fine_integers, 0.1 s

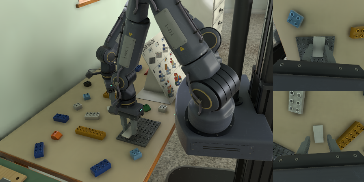R 473 -86 47, 0 0 -100, 42 -91 0, 48. L 347 123 48, 0 0 -100, 93 -37 0, 31. Base. Camera 141 846 639, 20 -85 -49, -98 -18 -7
47301,-8565,4652,-30663,-6826,-42,4831,34696,12329,4785,26031,17553,16,3066,0,0,0

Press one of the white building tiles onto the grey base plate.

47311,-8547,4645,-30666,-6827,-46,4831,33695,11742,3764,25166,18801,27,27,9,8,-2
